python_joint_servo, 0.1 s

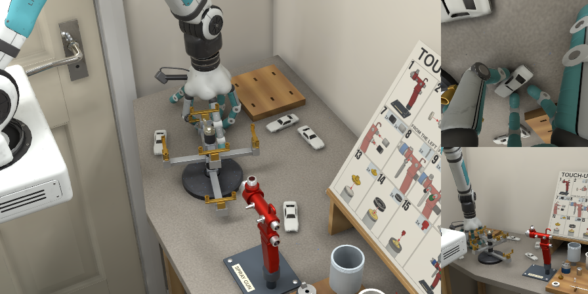R joints -21 41 110 -6 29 21, 521 165 15, 1 -5 -100, 99 10 1, 40, tips 0 -26 146, 111 -36 131, 18 25 146, -16 22 147, -110 -35 132. Torso joints 759. Base. Camera 68 -989 1030, 28 70 -66, 91 -41 -4
arm.servo_j([-0.368, 0.723, 1.925, -0.111, 0.501, 0.364])
arm.gripper.move(0.040)
arm.move_thumb(0.000, -0.026, 0.146)
arm.move_index(0.111, -0.036, 0.131)
arm.move_middle(0.018, 0.025, 0.146)
arm.move_ring(-0.016, 0.022, 0.147)
arm.move_little(-0.110, -0.035, 0.132)
torso.move(0.759)
base.move(0.000, 0.000, 0.000)

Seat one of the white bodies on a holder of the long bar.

arm.servo_j([-0.369, 0.727, 1.924, -0.115, 0.505, 0.369])
arm.gripper.move(0.032)
arm.move_thumb(0.000, -0.021, 0.146)
arm.move_index(0.113, -0.037, 0.129)
arm.move_middle(0.016, 0.022, 0.147)
arm.move_ring(-0.013, 0.018, 0.147)
arm.move_little(-0.113, -0.036, 0.129)
